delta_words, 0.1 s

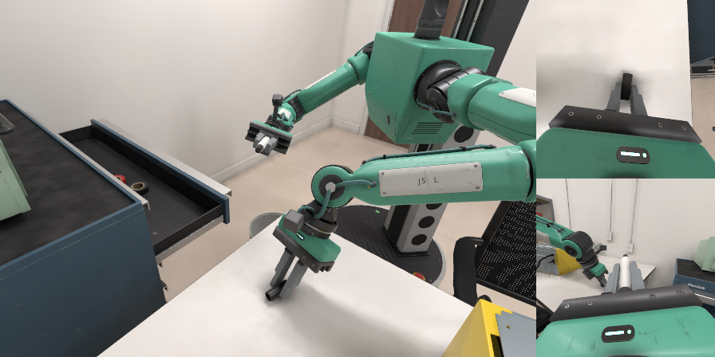R -2 295 607, -17 -22 -96, -94 -25 22, 17. L 42 453 350, -39 87 -31, -61 0 79, 17. Camera 1218, 2 53 84, 100 -4 0

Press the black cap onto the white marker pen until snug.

R right 0 close 17 L right 2 up 9 near 2 tipaway 0 close 16
